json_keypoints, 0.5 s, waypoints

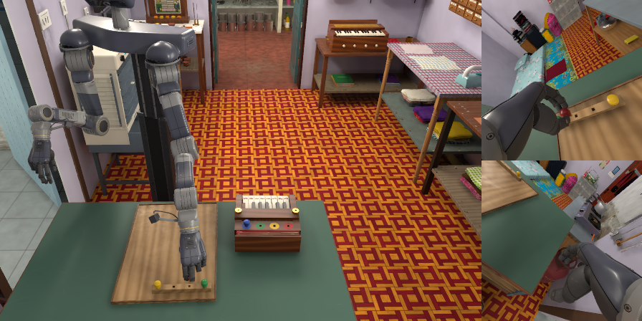R 440 -118 998, 0 0 -100, 86 50 0, 64, tips 15 7 125, 24 86 125, 6 86 125, -10 40 66, -22 39 59. L 577 573 914, 0 -1 -100, -82 -58 0, 13, tips 16 -32 124, 24 -61 125, 7 -60 126, -10 -40 60, -21 -39 54. Base. Camera 1244 1050 1890, -75 -34 -56, -41 91 0
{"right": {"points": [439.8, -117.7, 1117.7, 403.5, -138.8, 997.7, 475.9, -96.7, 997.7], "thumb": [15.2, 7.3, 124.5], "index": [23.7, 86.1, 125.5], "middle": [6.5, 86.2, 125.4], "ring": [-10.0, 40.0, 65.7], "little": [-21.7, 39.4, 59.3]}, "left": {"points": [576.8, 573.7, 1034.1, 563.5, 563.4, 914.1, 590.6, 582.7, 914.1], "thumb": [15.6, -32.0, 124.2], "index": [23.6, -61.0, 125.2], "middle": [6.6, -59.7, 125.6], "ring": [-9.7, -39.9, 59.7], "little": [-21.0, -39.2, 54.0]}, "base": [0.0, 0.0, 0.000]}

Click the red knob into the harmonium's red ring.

{"right": {"points": [439.6, -118.4, 1117.4, 402.9, -139.7, 997.4, 476.3, -97.0, 997.4], "thumb": [15.2, 7.6, 124.5], "index": [23.7, 86.0, 125.5], "middle": [6.4, 86.3, 125.4], "ring": [-10.1, 41.0, 64.5], "little": [-21.4, 39.5, 59.3]}, "left": {"points": [498.8, 626.4, 1094.1, 491.6, 618.6, 974.2, 505.9, 632.6, 974.1], "thumb": [17.5, -54.2, 116.1], "index": [22.0, -49.8, 121.1], "middle": [5.1, -47.6, 119.5], "ring": [-9.6, -41.5, 56.0], "little": [-21.0, -40.2, 52.0]}, "base": [-0.3, 0.5, 0.000]}
